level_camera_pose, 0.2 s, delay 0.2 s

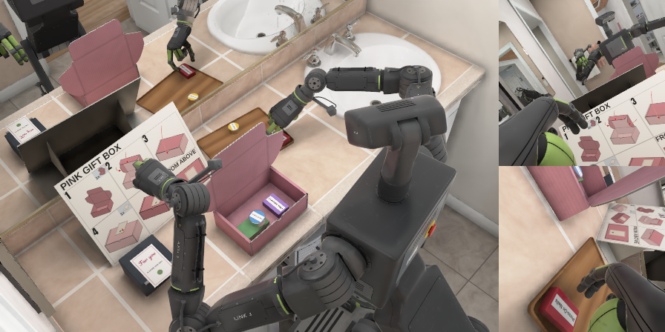R 22 1304 1217, -29 91 29, -70 1 -71, 57, tips 15 11 124, 23 83 125, 6 83 125, -10 41 66, -22 39 60. L -291 1015 791, -27 87 40, 69 47 -55, 50, tips 15 -15 124, 23 -79 125, 6 -79 125, -10 -40 66, -21 -39 60. Base. Camera 1356, -5 77 63, 100 6 0
R506826554471591529430501429057t500500500i500500500m500500500r500500500l500500500 L427754448473587540569547445050t500500500i500500500m500500500r500500500l500500500 B500500500

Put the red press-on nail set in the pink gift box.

R505833554471591529430501428056i500499500m500498500r500500499
